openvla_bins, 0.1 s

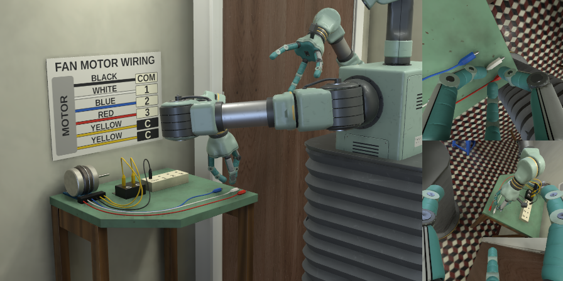R 249 -202 1723, -50 75 -43, -73 -10 68, 142, tips 0 -82 147, 71 41 147, -71 41 147. L 55 110 1716, 23 87 44, 65 -47 60, 20, tips 0 18 147, 16 -10 147, -16 -9 146. Base. Camera 534, 0 -98 -22

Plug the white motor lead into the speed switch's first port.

128 128 128 128 128 128 255 128 128 128 128 128 128 128 128 128 129 132 131 125 127 132 37 128 128 128 128 128 128 128 128 128 128 128 128
